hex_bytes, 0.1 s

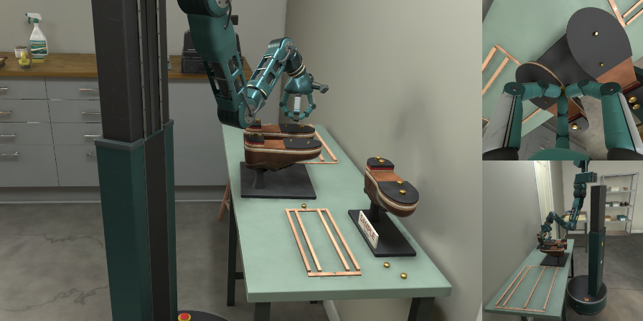R 197 441 1416, 0 100 -1, -93 0 -37, 9, tips 0 -13 137, 12 7 136, -11 6 137. Base. Camera 657, 1 39 92, 100 -3 0

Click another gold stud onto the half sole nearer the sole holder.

7037DE8428027FD768EC9800800800800800800800800800800800800
